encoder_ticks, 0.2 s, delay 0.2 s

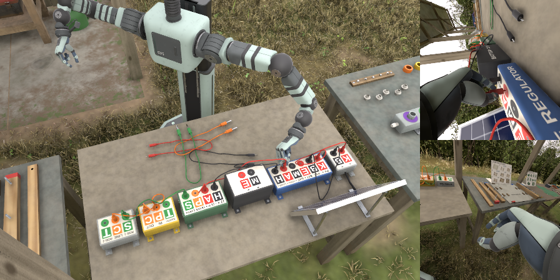R joints 135 108 87 126 83 -19 -47, 350 -367 255, 5 53 -85, 99 -10 0, 14, tips 12 21 104, 13 58 105, 6 36 62, -8 34 55. L joints 158 74 -78 72 -77 -10 -110, 305 655 84, 58 41 -70, -70 69 -18, 0, tips 10 -33 104, 15 -50 106, 6 -38 52, -8 -36 46. Torso joints 713. Base. Camera 1078 703 1238, -52 -27 -81, -46 89 0
3586,3282,3035,3477,2989,1835,1517,14,12,21,104,13,58,105,6,36,62,-8,34,55,3848,2895,1156,2862,1167,1930,800,0,10,-33,104,15,-50,106,6,-38,52,-8,-36,46,713,0,0,2048

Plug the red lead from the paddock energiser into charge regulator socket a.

3587,3282,3036,3477,2990,1835,1518,14,12,21,104,13,58,105,5,36,62,-8,34,55,3834,2894,1163,2860,1163,1935,801,0,15,-54,94,17,-28,95,6,-38,53,-8,-36,46,713,0,0,2048
